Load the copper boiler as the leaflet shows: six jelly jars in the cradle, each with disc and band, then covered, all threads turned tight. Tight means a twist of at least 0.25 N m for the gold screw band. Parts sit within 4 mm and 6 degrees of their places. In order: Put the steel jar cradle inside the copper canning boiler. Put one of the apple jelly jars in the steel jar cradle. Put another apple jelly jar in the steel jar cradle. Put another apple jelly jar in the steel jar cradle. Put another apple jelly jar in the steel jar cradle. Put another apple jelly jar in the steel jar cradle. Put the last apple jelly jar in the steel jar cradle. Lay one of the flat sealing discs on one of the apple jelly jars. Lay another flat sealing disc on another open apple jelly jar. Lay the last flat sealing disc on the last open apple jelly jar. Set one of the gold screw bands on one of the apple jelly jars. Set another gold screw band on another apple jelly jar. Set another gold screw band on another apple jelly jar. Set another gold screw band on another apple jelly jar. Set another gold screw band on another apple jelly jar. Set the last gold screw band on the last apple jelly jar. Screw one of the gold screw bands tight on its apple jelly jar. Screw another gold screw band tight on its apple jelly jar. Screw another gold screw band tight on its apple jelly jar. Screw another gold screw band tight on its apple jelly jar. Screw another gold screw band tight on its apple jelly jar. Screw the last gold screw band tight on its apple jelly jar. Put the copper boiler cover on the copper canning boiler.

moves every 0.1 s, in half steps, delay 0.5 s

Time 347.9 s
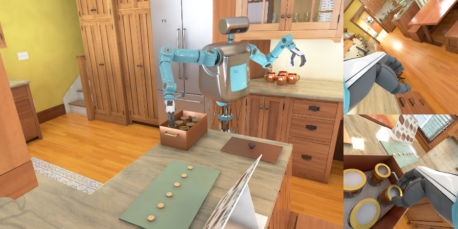C521 R494650612500600501495501400034t515522624i524571625m507571625e490558693 L746602768500600500425500566044t515482624i524424625m506424626e706604831

R500502502502454500500
R498500502500430500500
R500500500500410500500
R502500498500400500500
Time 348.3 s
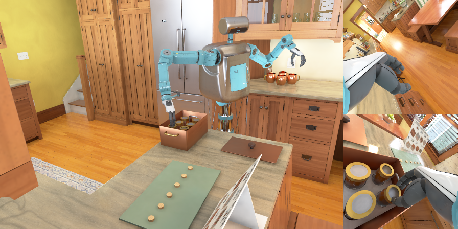C521 R494649611500600500519500402034t515522624i524571625m507571625e488566697 L746602768500600500425500566044t515482624i524424625m506424626e706604831

R502506498500410500500
R500520498500448500500
R498528500500500502500
R498524504502556504500
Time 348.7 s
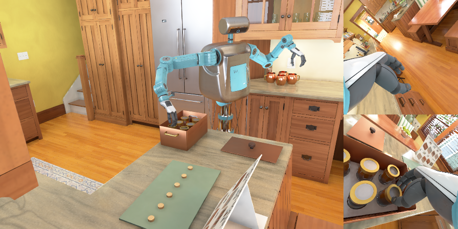C521 R494650612500600500551500414034t515522624i524571625m507571625e488578697 L746602768500600500425500566044t515482624i524424625m506424626e706604831

R496522504502592502500t500502500i500499500m500499500
R494522504502600500500t502507500i499497500m500497500
R494520506500594498500t502512498i499495499m500495499
R496520506498570498500t502514498i499495499m499494499e494430514
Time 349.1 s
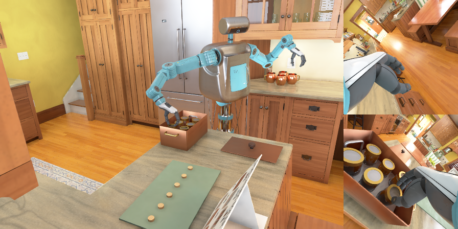C521 R494651611501600499590499456035t516521624i524571625m507571625e493584682 L747602768500600500425500566044t515482624i524424625m506424626e706604831

R498520504498544498500t502512498e500446496
R498518500500528498500t503507499i499496499m500500501
R498518500500524498500t503505500m500502501
R500518500498524500500t503504500i499497500
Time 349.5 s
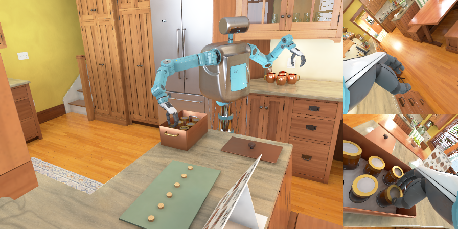C521 R494651611499600500556501417036t514520624i524570625m507571625e489579695 L747603769500600500425500566044t515482624i524424625m506424626e706604831

R498518500498524502500t502503501m500503501e515454464
R502518502500522498500i500498500e517460462
R504520504500522496500t501502500m500502500
R502520502500522498500t501500500i500499499e498510500
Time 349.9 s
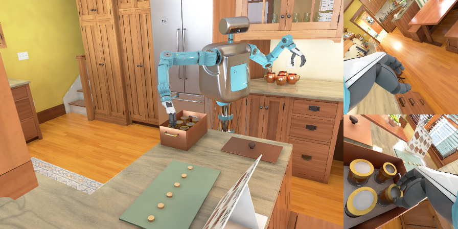C521 R494651611500600500521501402032t513522623i524572625m506566624e488567695 L747603769500600500425500566044t515482624i524424625m506424626e706604831

R502520502500526500500m500501500e488536522
R502520502500546500500e481564538
R500520502500570498500t503504500i500497500m500499501
R500518500498588498500t503505500i499496500
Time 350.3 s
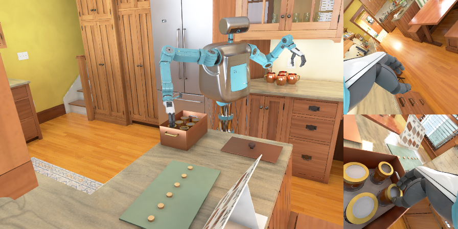C521 R494651611499600501504501400033t514522624i524572626m506568625e491557690 L747603769500600500425500566044t515482624i524424625m506424626e706604831

R502518500498602500500
R502518500500610500500m500499500
R502518498500614500500e524532420
R502518498500614500500e536526411
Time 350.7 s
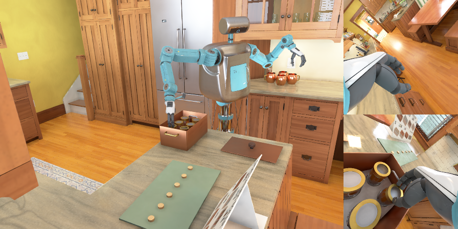C521 R494651612499600501482501402034t512522624i524572625m506569624e489561693 L747603769500600500425500566044t515482624i524424625m506424626e706604831

R502518500500614502500t503504500i500498500m500500501e542518409
R500516498500614502500t504503500m500501501
R500516498500614502500t504502500i500498500
R500516498500614502500t504501500
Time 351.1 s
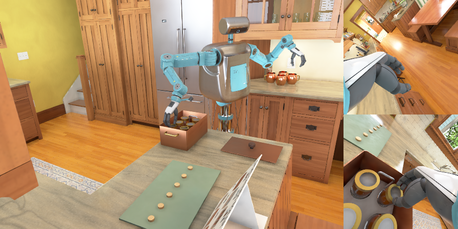C521 R494652612501600500417501445033t512522624i524572625m506569624e491574685 L747602769500600500425500566044t515482624i524424625m506424626e707604831

R500514498500614502500i500499500m500502501
R500514498500614500500t502501500
R500514498500614500500
R500508496498596502500t502502500i500499500m500502501
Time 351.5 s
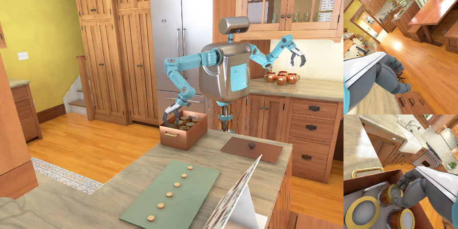C521 R494652612501600500401501513033t512522624i524572625m506568624e497576672 L747602769500600500425500566044t515482624i524424625m506424626e706604831

R500496496498554502500
R500488498498502500500
R498490502500444500500t501502500i500498500
R498496502500404502500t500499500i500501500m500501500
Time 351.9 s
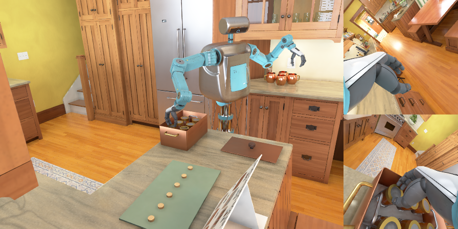C521 R494652612500600501442500582034t514521624i524571625m506568624e509575656 L747602769500600500425500566044t515482624i524424625m506424626e706604831

R500500498498390500500t500499500i500501500
R500502498498388500500
R500502500498388500500
R500500500498388500500
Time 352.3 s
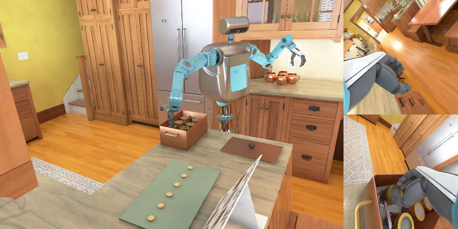C521 R494651611501600500479500598033t515523624i524571625m506570625e515576650 L746602768500600500425500566044t515482624i524424625m506424626e706604831

R500500500500388500500
R500500500500388500500e456492585
R500502500500386500500
R502502500500386498500
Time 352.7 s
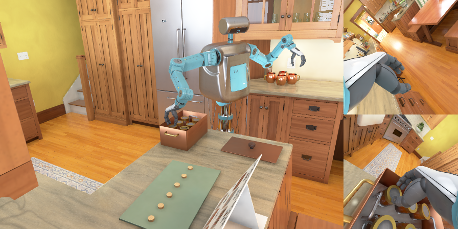C521 R494650611500600500418500558034t515522624i524571625m506571625e503575662 L746602768500600500425500566044t515482624i524424625m506424626e706604831

R500500502500388498500e476476580
R500500502498392498500
R500502502498400498500
R498502502500410498500
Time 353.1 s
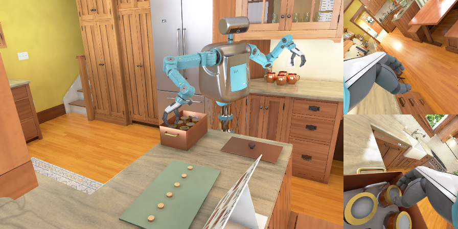C521 R494650611500600500402500480034t515522624i524571625m506571625e493573679 L746602768500600500425500566044t515482624i524424625m506424626e706604831

R498500498500430498500e513442474
R498500496498452498500e513460472
R496500496498466500500e506486486
R494500498500470500500
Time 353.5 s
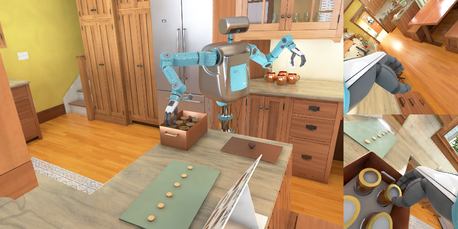C521 R494650612500600501447500415034t515522624i524571625m506571625e488568695 L746602768500600500425500566044t515482624i524424625m506424626e706604831

R498500500500468500500e487548526
R500500502500466500500
R500502500500466500500
R500502500500452500500
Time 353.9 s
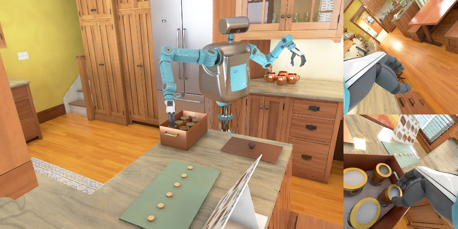C521 R494650612500600500497500400034t515522624i524571625m506571625e490558692 L746602768500600500425500566044t515482624i524424625m506424626e706604831

R500502500500430500500
R500500500500414500500
R502502500500400500500
R502504498500402500500
